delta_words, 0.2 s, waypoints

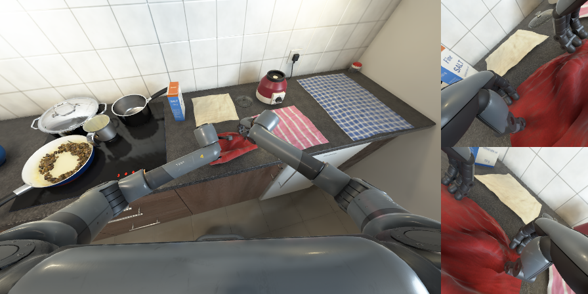R 121 604 499, -1 100 1, -36 -2 93, 26, tips 17 27 123, 26 69 124, 6 70 124, -15 70 121. L -50 603 453, 0 100 3, 14 3 -99, 36, tips 16 -21 124, 26 -73 125, 6 -74 124, -15 -74 121. Base. Head -2 55. Camera 1520, 0 82 57, 100 0 0

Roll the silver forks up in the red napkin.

R right 1 down 1 near 1 tipaway 0 open 2t499498500i500500500m500499500r500498500 L down 1 near 1 close 5t500498500i500503500m500502500r500503500 B500500500
